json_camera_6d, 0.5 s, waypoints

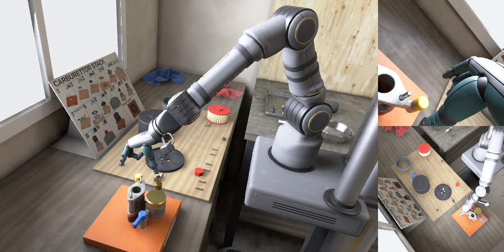R -133 106 724, -9 86 49, -96 -21 19, 60, tips 13 -10 104, 14 89 104, 5 36 66. Base. Camera 1430, 9 -87 -49
{"arm": {"position": [-0.133, 0.106, 0.724], "rotation": [-0.269, 0.456, -0.848, -0.959, -0.210, 0.191], "gripper": 0.060, "thumb": [0.013, -0.010, 0.104], "index": [0.014, 0.089, 0.104], "middle": [0.005, 0.036, 0.066]}, "base": [0.000, 0.000, 0.000]}

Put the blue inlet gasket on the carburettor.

{"arm": {"position": [-0.131, 0.091, 0.738], "rotation": [-0.303, 0.449, -0.840, -0.949, -0.226, 0.221], "gripper": 0.045, "thumb": [0.013, 0.001, 0.101], "index": [0.013, 0.076, 0.099], "middle": [0.005, 0.037, 0.062]}, "base": [0.000, 0.000, 0.001]}
